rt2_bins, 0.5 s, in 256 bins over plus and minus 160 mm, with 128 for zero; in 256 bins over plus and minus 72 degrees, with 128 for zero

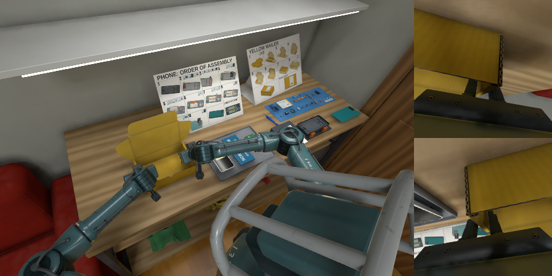R 577 -51 39, 64 2 -77, -1 100 1, 22. L 573 160 34, 64 1 -76, -2 100 -1, 22. Base. Camera 64 186 792, 55 -36 -75, -48 -87 6

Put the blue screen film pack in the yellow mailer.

0 95 80 180 128 146 128 102 104 149 199 126 120 112 135 128 128 128
